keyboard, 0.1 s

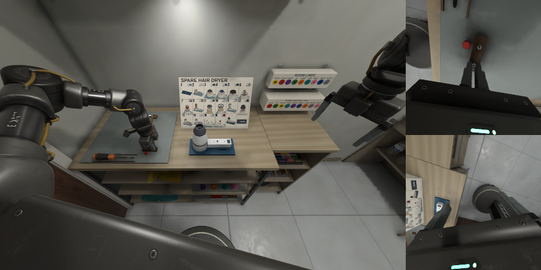R 396 297 281, 0 100 0, 52 0 -86, 110. L -266 603 430, 0 100 0, -1 0 100, 8. Base. Camera 639, 0 76 65, 100 0 0

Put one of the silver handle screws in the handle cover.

L> r8 x3
